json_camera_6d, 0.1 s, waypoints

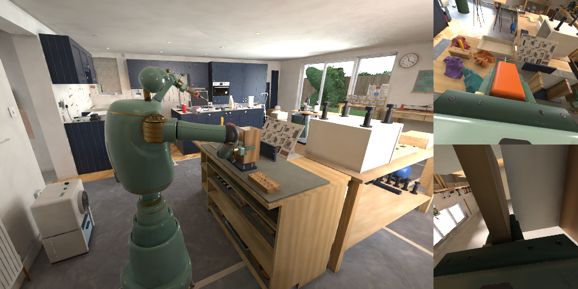R 231 14 1177, 92 -14 37, -39 -29 87, 18. L -195 -439 1518, 79 34 51, 41 31 -86, 42. Base. Camera 1431, -1 -95 -32
{"right": {"position": [0.231, 0.014, 1.177], "rotation": [0.012, 0.947, 0.320, -0.395, -0.290, 0.872], "gripper": 0.018}, "left": {"position": [-0.195, -0.439, 1.518], "rotation": [0.450, -0.886, -0.108, 0.413, 0.314, -0.855], "gripper": 0.042}, "base": [0.000, 0.000, 0.000]}

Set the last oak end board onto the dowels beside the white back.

{"right": {"position": [0.230, 0.017, 1.181], "rotation": [0.012, 0.947, 0.320, -0.382, -0.291, 0.877], "gripper": 0.000}, "left": {"position": [-0.195, -0.439, 1.517], "rotation": [0.452, -0.885, -0.110, 0.415, 0.317, -0.853], "gripper": 0.032}, "base": [0.000, 0.000, -0.001]}
